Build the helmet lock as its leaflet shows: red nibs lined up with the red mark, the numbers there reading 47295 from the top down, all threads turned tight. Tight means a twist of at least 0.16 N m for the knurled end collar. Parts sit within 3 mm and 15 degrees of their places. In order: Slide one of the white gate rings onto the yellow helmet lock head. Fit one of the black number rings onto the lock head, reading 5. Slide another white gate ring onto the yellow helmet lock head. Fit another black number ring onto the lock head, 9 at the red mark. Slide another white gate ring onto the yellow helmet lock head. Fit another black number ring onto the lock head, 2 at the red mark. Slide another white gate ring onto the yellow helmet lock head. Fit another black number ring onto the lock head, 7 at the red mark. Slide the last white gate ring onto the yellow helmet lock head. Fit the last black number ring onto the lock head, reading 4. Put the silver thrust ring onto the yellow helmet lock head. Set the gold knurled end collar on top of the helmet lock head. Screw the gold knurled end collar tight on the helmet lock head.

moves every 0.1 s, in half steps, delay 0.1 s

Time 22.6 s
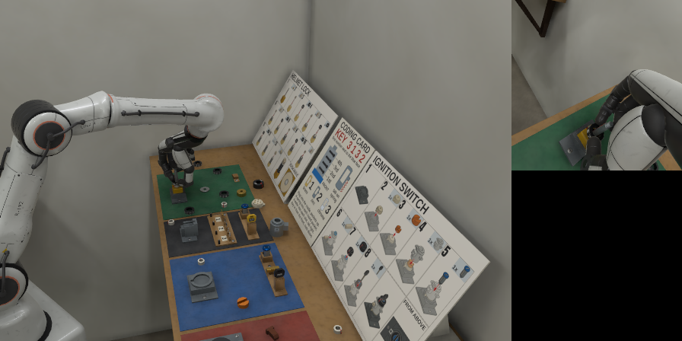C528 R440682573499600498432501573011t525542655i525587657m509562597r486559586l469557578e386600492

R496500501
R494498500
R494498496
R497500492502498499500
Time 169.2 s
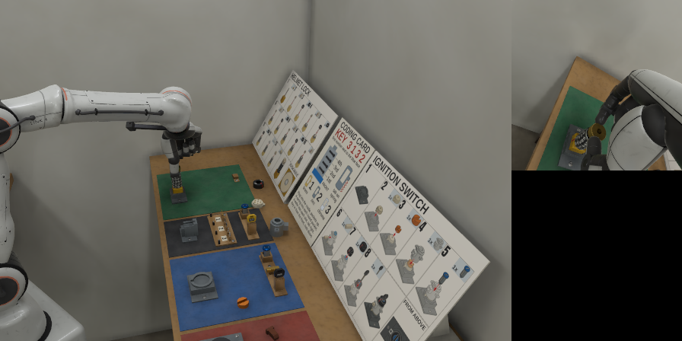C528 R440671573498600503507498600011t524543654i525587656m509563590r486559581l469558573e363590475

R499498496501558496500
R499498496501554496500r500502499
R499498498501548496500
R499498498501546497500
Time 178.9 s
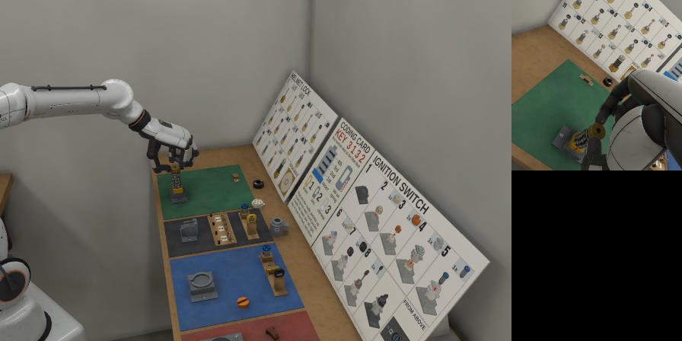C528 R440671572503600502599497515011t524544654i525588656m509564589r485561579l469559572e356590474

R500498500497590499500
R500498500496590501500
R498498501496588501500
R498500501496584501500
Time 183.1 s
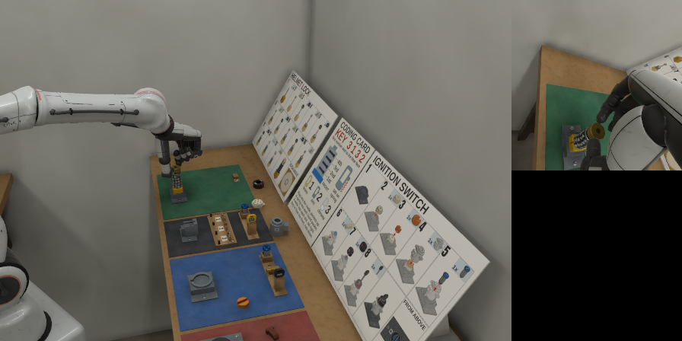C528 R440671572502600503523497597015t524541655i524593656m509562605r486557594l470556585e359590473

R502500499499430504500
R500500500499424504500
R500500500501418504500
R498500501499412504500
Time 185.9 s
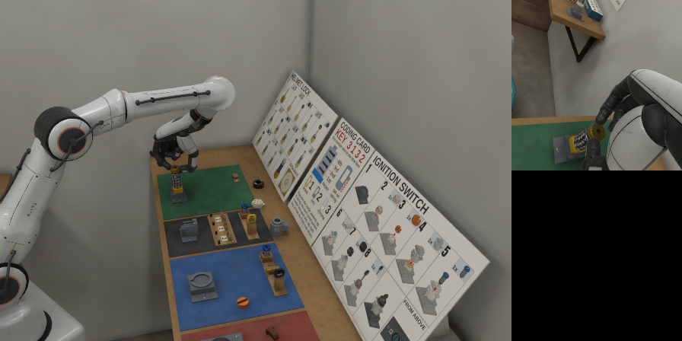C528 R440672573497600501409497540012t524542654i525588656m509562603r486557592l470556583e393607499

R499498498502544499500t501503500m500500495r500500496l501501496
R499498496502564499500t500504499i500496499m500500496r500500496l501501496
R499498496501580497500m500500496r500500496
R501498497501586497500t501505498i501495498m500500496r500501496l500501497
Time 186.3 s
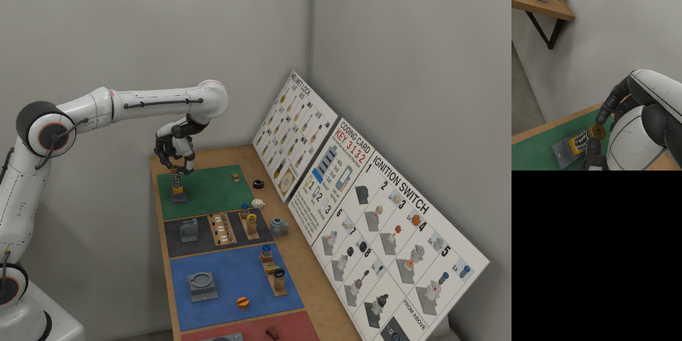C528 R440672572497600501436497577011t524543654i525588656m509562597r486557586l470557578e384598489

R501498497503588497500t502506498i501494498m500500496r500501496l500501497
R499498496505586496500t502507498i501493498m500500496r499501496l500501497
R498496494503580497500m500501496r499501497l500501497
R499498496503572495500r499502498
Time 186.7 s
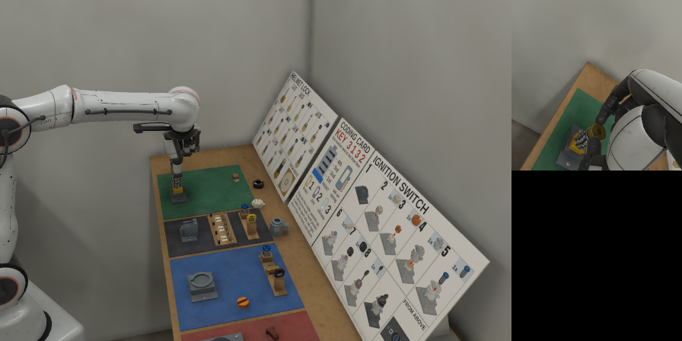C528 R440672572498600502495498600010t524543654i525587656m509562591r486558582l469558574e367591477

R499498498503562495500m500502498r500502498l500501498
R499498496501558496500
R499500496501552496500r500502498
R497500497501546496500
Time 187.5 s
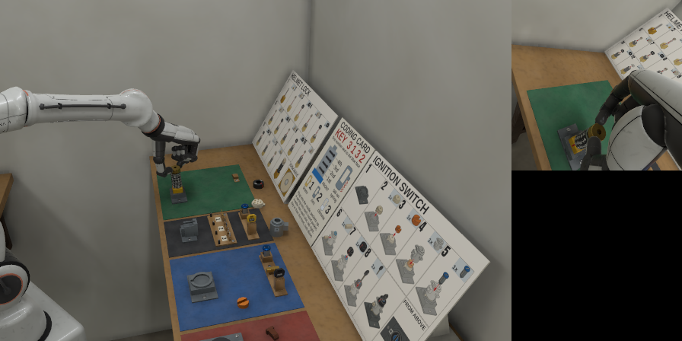C528 R440671572501600503567497574011t524543654i525587656m509564589r486561579l469559572e352589467

R497500499499542498500
R497500499497546499500
R499500498497552499500
R499500498497556497500
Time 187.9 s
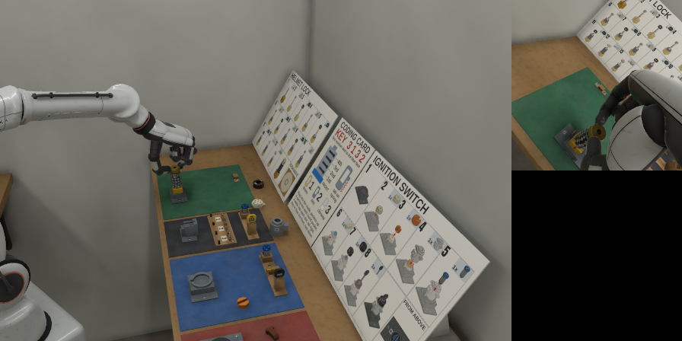C528 R440671572502600503589497545011t524543654i525587656m509564589r486561579l469559572e352589468

R499500498497566497500
R500500500497580499500
R500500500497586499500
R498500501496590499500
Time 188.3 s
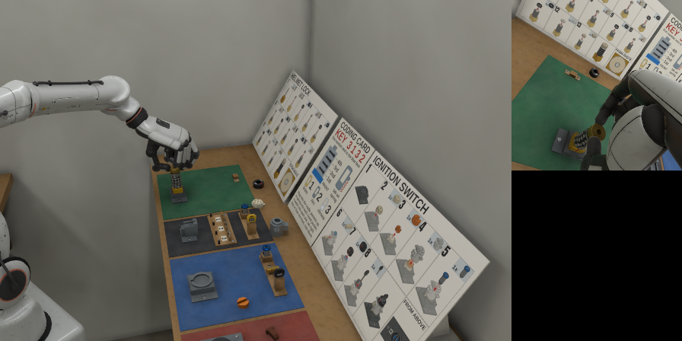C528 R440671572504600502599497490011t524543654i525587656m509564589r486561579l469559572e357590478

R498500501496590501500
R500500500496588501500
R500500500496586501500
R498500501496576501500
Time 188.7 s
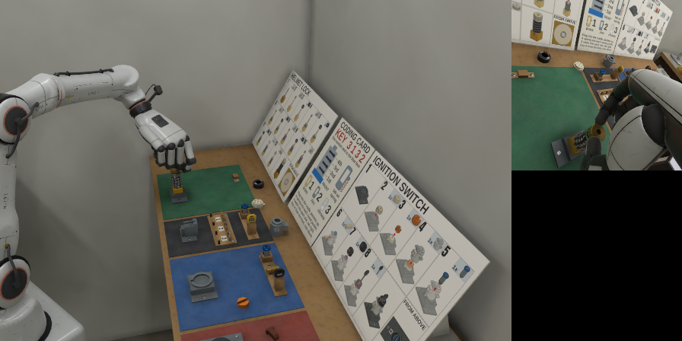C528 R440671572504600499572497430011t524543654i525587657m509564589r486561579l469559572e366597498

R497500499497564503500
R499500498499552503500
R499500498498538501500
R499500498498520501500
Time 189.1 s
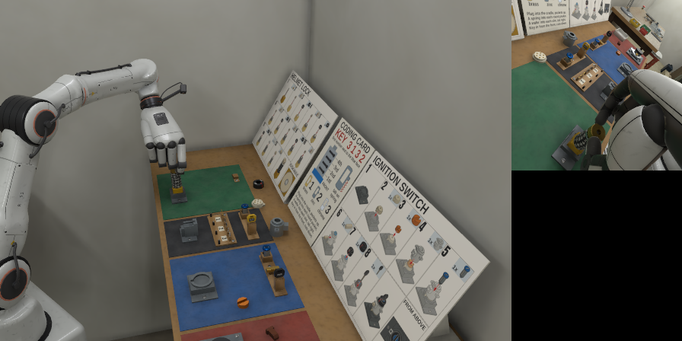C528 R439672572502600498539497408011t524543654i525587657m509564589r486561579l469559572e373604510

hold
R499500498
hold
Rt501504499i501496498
R499500498500498500500t500501500i500499500
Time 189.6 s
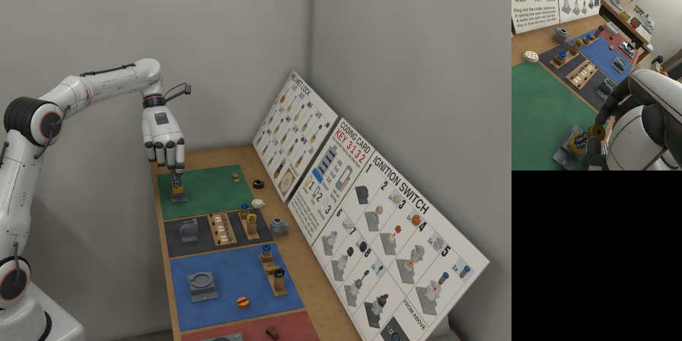C528 R439672572502600497536497407012t524543654i525587657m509564589r486561579l469559572e374604511

R499500498500492500500t500499500i500501500
R499498498501478502500t500498500i500501500
R499498496501460502500t500498500i500502500
R501498496500440500500t500497500i500502500
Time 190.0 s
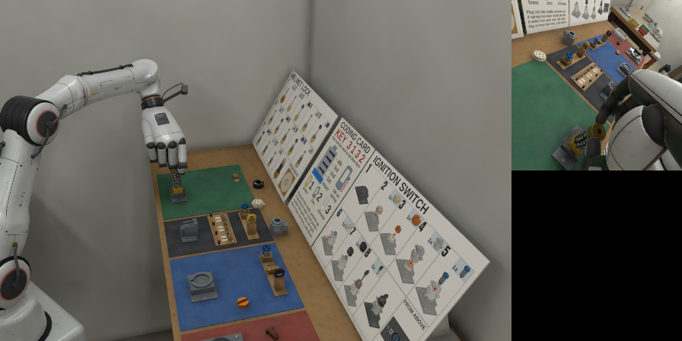C528 R439672572501600497552497414015t525541655i525589657m509564589r486561579l469559572e371601507

R501496496501422497500
R499494498502412499500t500499500i500502500m500499503r500499502l500499502
R497494499504410499500t500501500m500499508r500498506l500498505
R499496498504408499500m500499508r500498505l501497508
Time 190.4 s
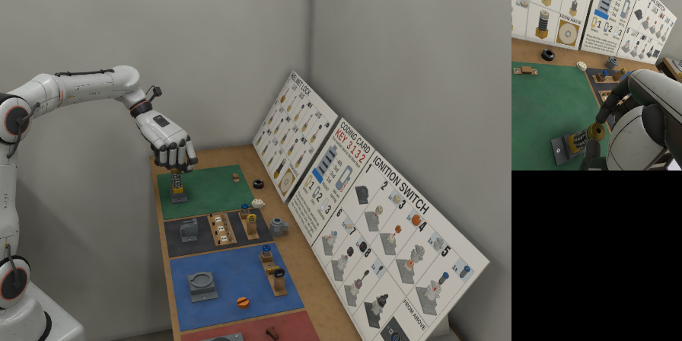C528 R440672572502600498593497462017t524539655i525592657m509563593r486560582l469558574e362593489

R499496496504410499500m500500509r500498508l501499505
R501496496504414499500t500501500m500499507r500500505l501500504
R499494498506426498500m500499506r500501505l500500504
R499494498504432501500r500500503l500500502
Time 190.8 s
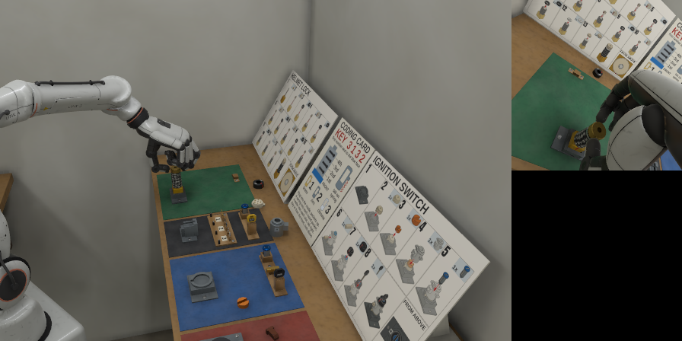C528 R440672572503600499597497525015t525540654i525592657m509562604r486559590l469556581e355589472

R501496497504438501500r500500503l500500502
R503496497504446499500i499500499r500499502
R501496497504450499500
R501496497504456501500r500499501l501499501
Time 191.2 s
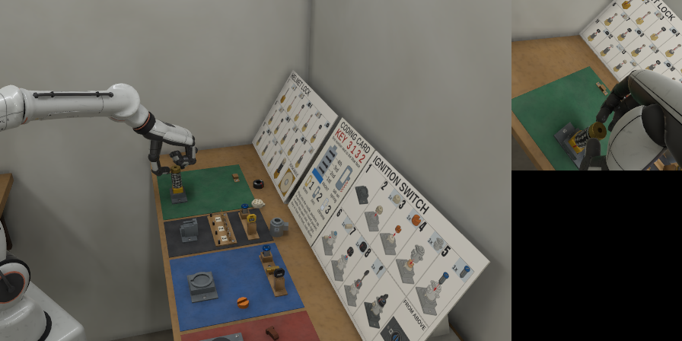C528 R440672572503600501577497564015t525540655i524592656m509562605r486558593l469556583e352589467

R501496497504456501500
R501496497503458501500
R501498497503456501500
R502498499503456501500
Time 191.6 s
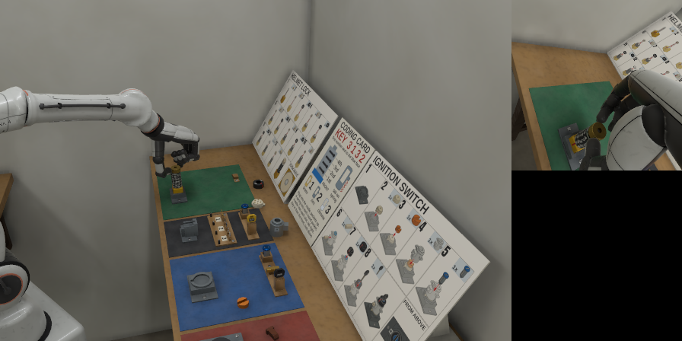C528 R440672572502600502552497586015t525540655i524593656m509562605r486557594l470555584e353589468

R502498499503454501500
R502498499503448501500
R502498499503442501500
R502498499501434502500
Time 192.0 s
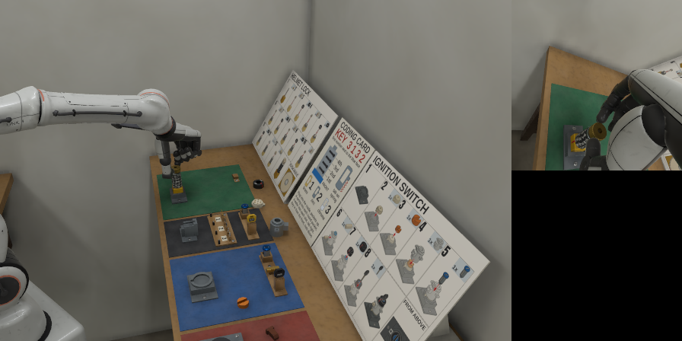C528 R440672572502600503515496599015t525540655i524593656m509562605r486557594l470555584e360590473

R500498500501426502500
R500498500501422504500
R502498499499416504500
R502500499497410503500
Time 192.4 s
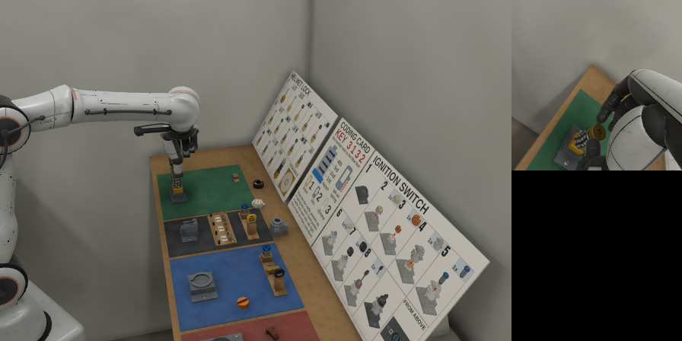C528 R440671572500600504457497590015t525540655i524593656m509562605r486557594l470555584e375594483

R500500500497414505500
R499500498497420505500
R499500498497434503500
R498500501497446503500
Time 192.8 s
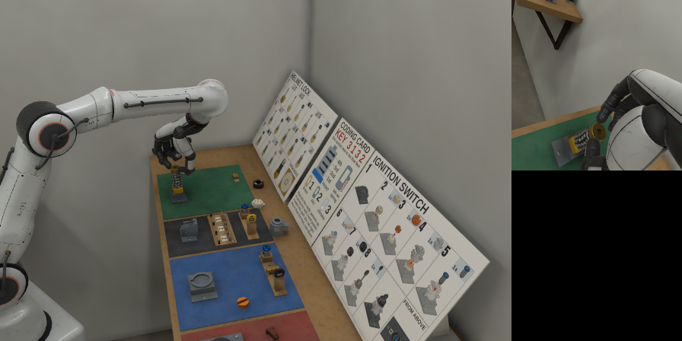C528 R440672572499600503414497550015t525540655i524593656m509562605r486557594l470555584e390603496

R498498501497466503500
hold
hold
hold
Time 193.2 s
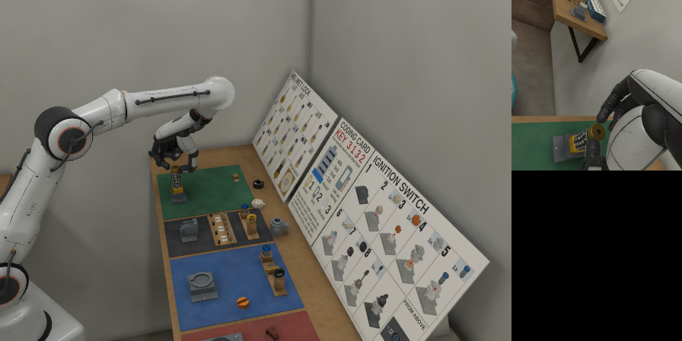C528 R439672573497600502407497537015t525540655i524593656m509562605r486557594l470555584e393607500

Rt500501500
R499498498500502500500t500505500i501496500
R499498498500504500500
Rt499499500i500496500
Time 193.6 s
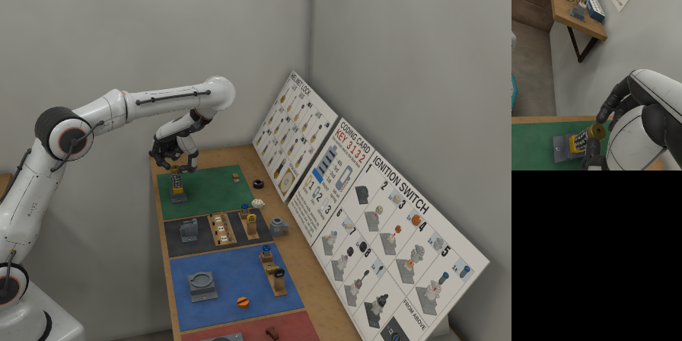C528 R439672573497600501408497538011t525543655i525590656m509562605r486557594l470555584e393607500

R499500498500502500500t500501499i500498499
R499500498500506500500t501508497i501493497m500500497r500500497l500501497
R499498498500524500500t501515494i502488494m500499495r500500496l501501496
R499498498500544500500t502515494i503487494r500500496
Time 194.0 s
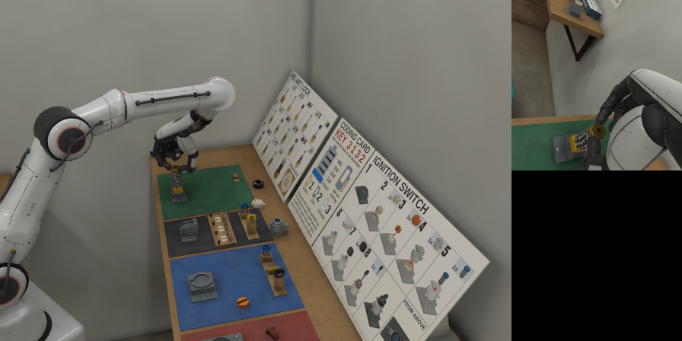C528 R440672573497600501411497546009t524544654i525588656m509561602r486557591l470556581e392606498

R499498496502564499500t502516494i503485494m500500495r500500496l501501497
R499498496501580497500m500500495r500500496l501501497
R499498496501588497500t502515494m500500496r499500496l500501497
R499498496503588497500m500500496r499501496l500501497
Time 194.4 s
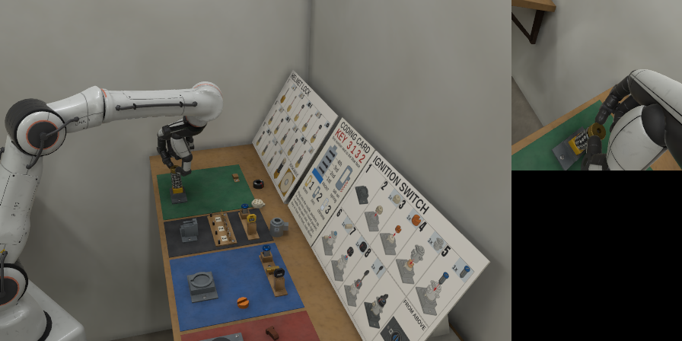C528 R440672573497600501450497586009t524544654i526588656m509561596r486557586l470558577e379596486

R499498496503584497500m500500496r500501496l500501497
R499498496503578495500
R499498496503572495500m500501497r500501497l500501497
R497498497503564495500
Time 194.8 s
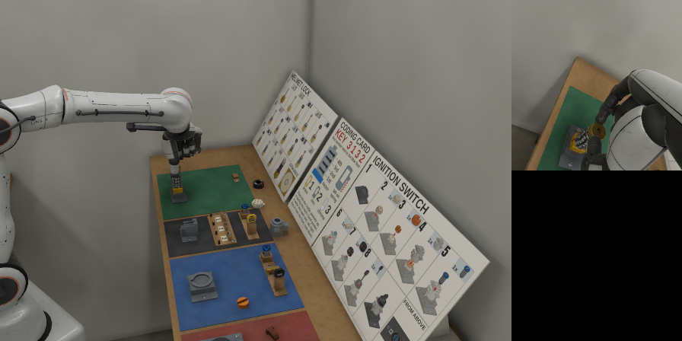C528 R440672573499600503508497600009t524545654i526588656m509561591r486558582l469559574e363590475

R499498496501556496500m500502498r499502498
R499498496499552496500
R497500497499548498500
R497500497499546498500m500501499r500502499
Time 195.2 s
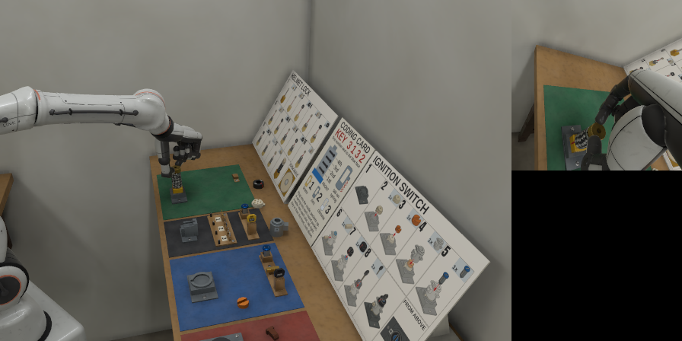C528 R440672572500600503546497589010t524545654i526588656m509563589r486560580l469559572e355589469

R499498498499544496500
R497500499499544496500
R497500499499544498500
R497498499497544499500
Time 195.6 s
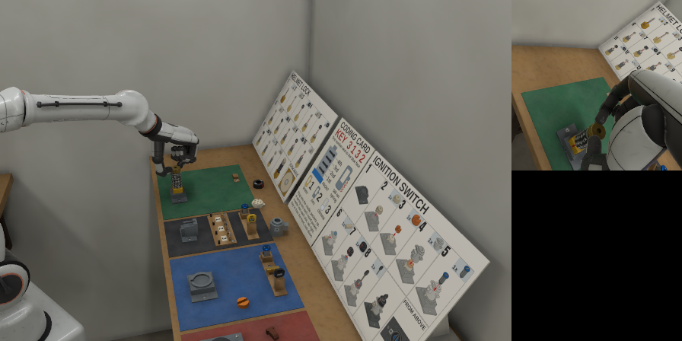C528 R440672572502600503573496568010t525545654i526588656m509564589r486561579l469559572e352589467

R497500499497546499500
R499500498497550499500
R499500498498554501500
R497500499498566501500
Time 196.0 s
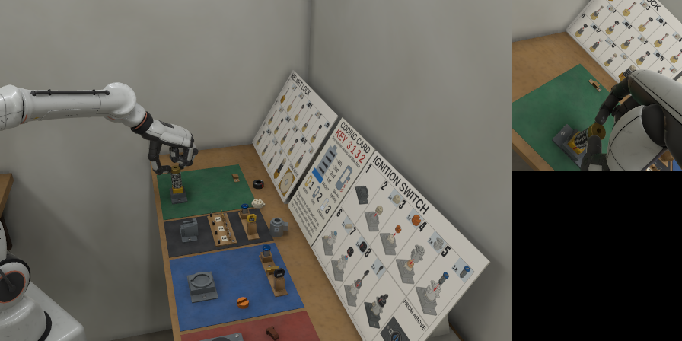C528 R440672572503600503593497536010t525545654i526588656m509564589r486561579l469559572e353589469

R497500499497578499500
R500500500496586499500
R500500500496590501500
R498500501496590501500
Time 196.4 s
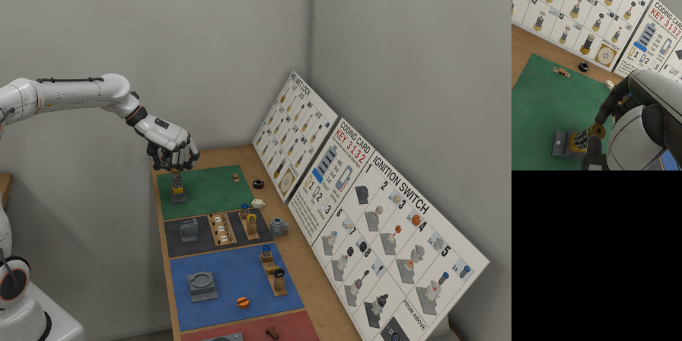C528 R440672572503600501596497474010t524545654i526588656m509564589r486561579l469559572e360591483

R498500501496588501500
R498500501496578501500
R497500499496564501500t506515494i502485492
R497500499499542503500
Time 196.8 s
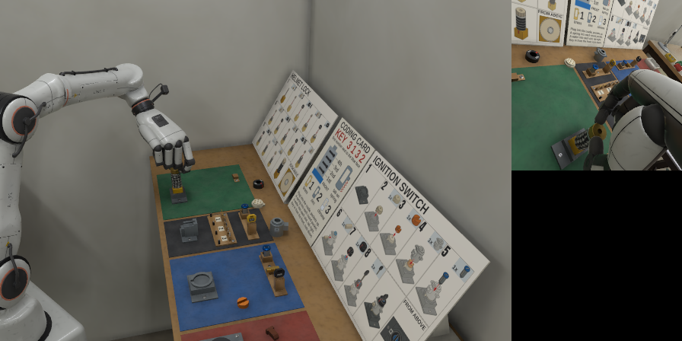C528 R440672572504600498566496425010t521545654i526588657m509564589r486561579l469559572e368598501

R499500498499520503500
hold
hold
R499500496500518500500
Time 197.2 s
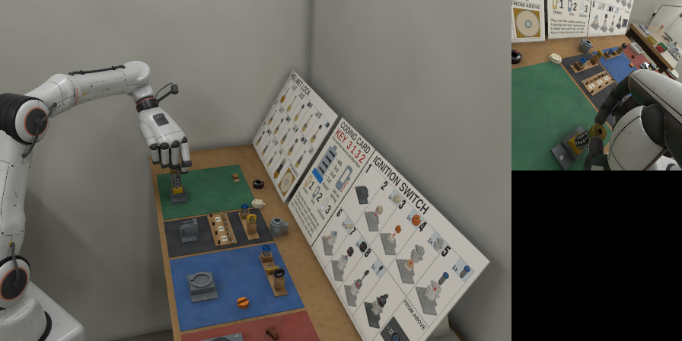C528 R440672572502600498560497420010t521545654i526588656m509564589r486561579l469559572e369599504

R499500496500530500500
R499500498500522500500
hold
R499500498500504500500t508516493i501486493
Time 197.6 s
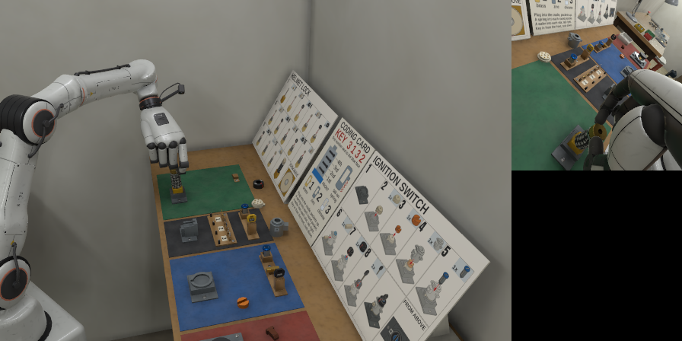C528 R439672572502600498549497413010t521545654i526588656m509564589r486561579l469559572e372602507

hold
hold
Rt507512495i502489495
R499498496500504500500t503504499i501496499
Rt500499500i500501500
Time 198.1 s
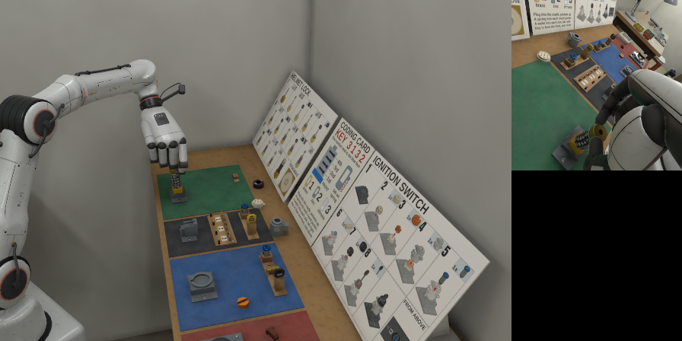C528 R439672572502600497548497412010t522544654i525588656m509564589r486561579l469559572e372602508

R499496496500502500500
R499484496t499498500i499503500
R499470496502500499500t500498500i500503500
R490454495503500497500t500495500i499506500m500499503r500499502l500499502
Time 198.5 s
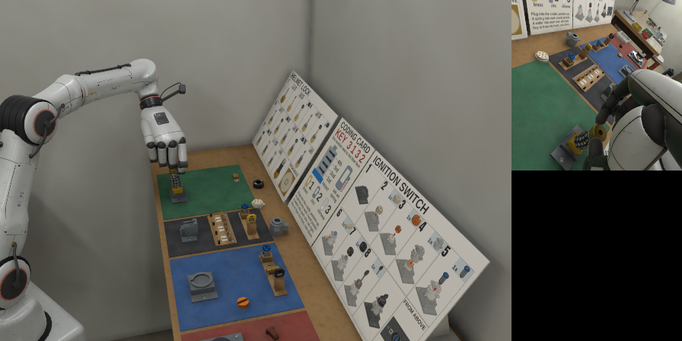C528 R439670572502600497547497412014t521542655i525590656m509564589r486561579l469559572e372602507

R479446492508500493500t501489502i499510500m500499508r500500505
R467456490518500490500t497487510i497514510m500499508r500497508l501497507
R460476488527500485500t498489514i498510513m500500509r500498505l501499504
R456490487530500482500t499493512m499499508r500496506l501498507
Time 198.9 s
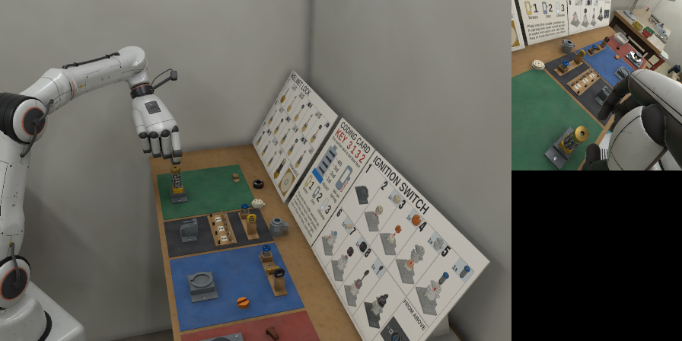C528 R434661571508599507547503412033t520529662i522605664m509563597r486559586l469557578e365595496

R456492487532500481500t498498505i499503505m499499507r500498505l501499506
R456494487532500481500t501498502l501498504
R455494485532500481500t501500500r500500502l500500502
R456494487530500484500t502501499r500501502l500500501
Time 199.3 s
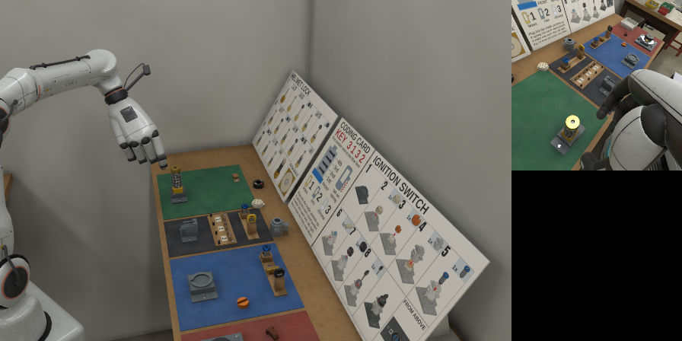C528 R426659570523593530549516414040t520524671i521609671m508562605r486556592l470555584e355590477

R455494485532500483500t501499500
R456496487530500484500
R456498487530500484500
R461498490529500484500
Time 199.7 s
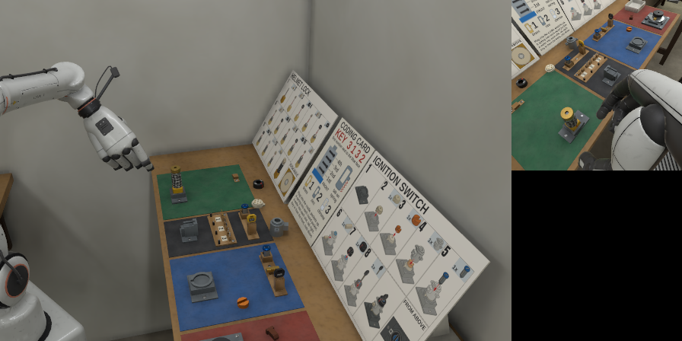C528 R416658569535578551552529420040t521524671i521609671m508562605r486557594l470555585e350589459

R465496490525500487500
R472496492520500491500
R481498494513498494500
R492500496505498496500
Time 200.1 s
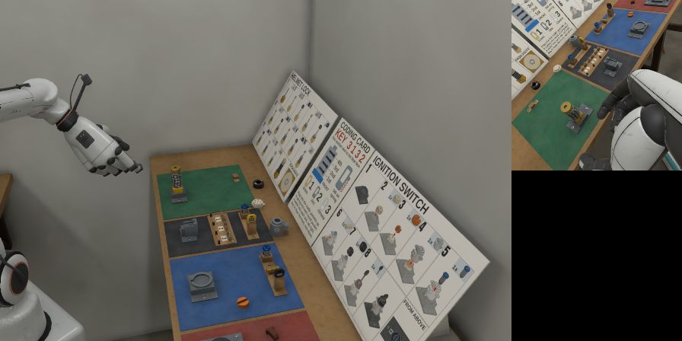C528 R409657568542564564556538426040t521524671i521609671m508562605r486557594l470555585e350591448

R499500498502500499500
hold
hold
hold
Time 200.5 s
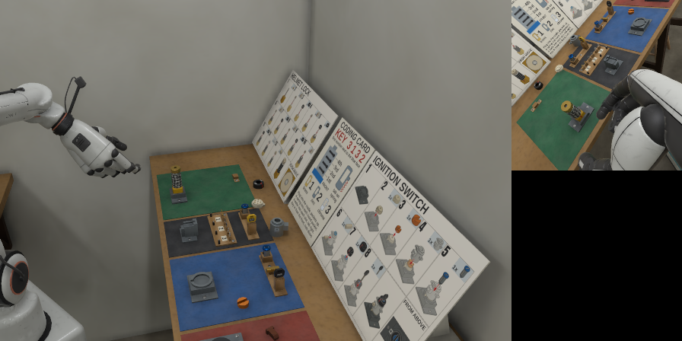C528 R409657568543562565556538427040t521524671i521609671m508562605r486557594l470555585e350591448

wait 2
R502498499
hold
R502500499
hold
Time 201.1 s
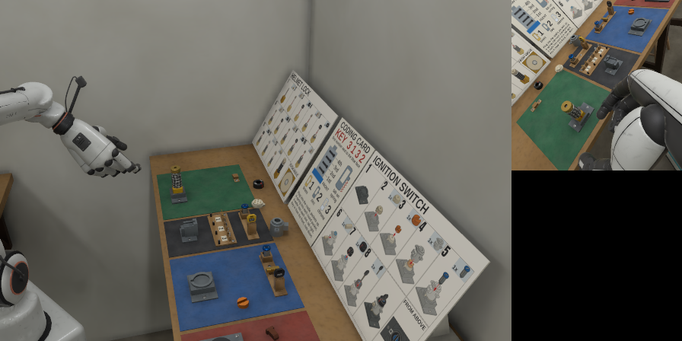C528 R409656568543563565556538427040t521524671i521609671m508562605r486557594l470555585e350591448

hold
hold
hold
hold
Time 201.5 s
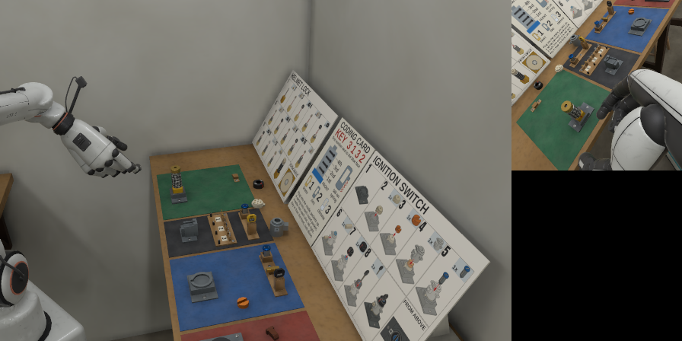C528 R409657568543563565556538427040t521524671i521609671m508562605r486557594l470555585e350591448

hold
hold
hold
hold
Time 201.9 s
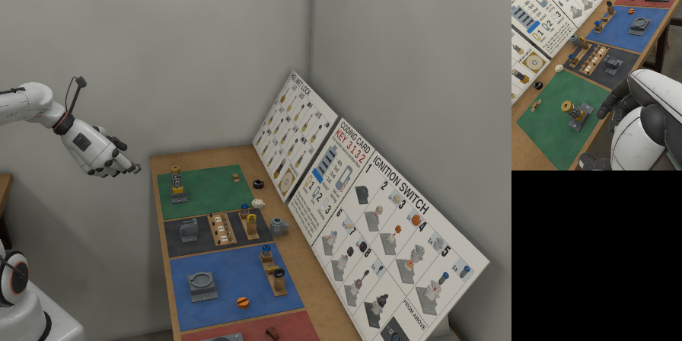C528 R409657568543563565556538427040t521524671i521609671m508562605r486557594l470555585e350591448

done
